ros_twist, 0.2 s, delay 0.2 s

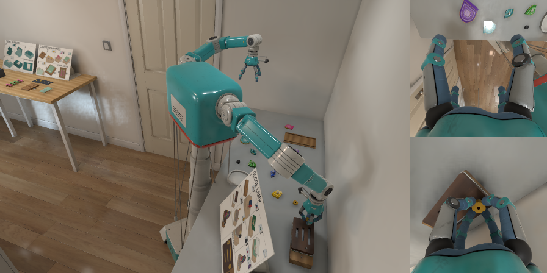R 243 -619 74, 0 1 -100, 70 -72 0, 18, tips 0 -16 123, 16 0 123, 0 15 123, -15 0 123. L 423 175 438, 0 0 -100, 0 -100 0, 126, tips 0 73 123, 73 0 123, 0 -73 123, -73 0 123. Base. Camera -541 -1082 1058, 38 73 -57, 89 -45 2

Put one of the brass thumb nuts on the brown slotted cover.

right_twist: {linear: {x: -0.004, y: 0.001, z: -0.015}, angular: {x: 0.00, y: 0.00, z: 0.00}}
right_gripper: {position: 0.003}
right_thumb: {thumb_x: 0.000, thumb_y: 0.000, thumb_z: 0.000}
right_index: {index_x: 0.000, index_y: 0.000, index_z: 0.000}
right_middle: {middle_x: 0.000, middle_y: 0.000, middle_z: 0.000}
right_ring: {ring_x: 0.000, ring_y: 0.000, ring_z: 0.000}
left_twist: {linear: {x: 0.000, y: 0.000, z: 0.000}, angular: {x: 0.00, y: 0.00, z: 0.00}}
left_gripper: {position: 0.126}
left_thumb: {thumb_x: 0.000, thumb_y: 0.000, thumb_z: 0.000}
left_index: {index_x: 0.000, index_y: 0.000, index_z: 0.000}
left_middle: {middle_x: 0.000, middle_y: 0.000, middle_z: 0.000}
left_ring: {ring_x: 0.000, ring_y: 0.000, ring_z: 0.000}
cmd_vel: {linear: {x: 0.000, y: 0.000}, angular: {z: 0.00}}
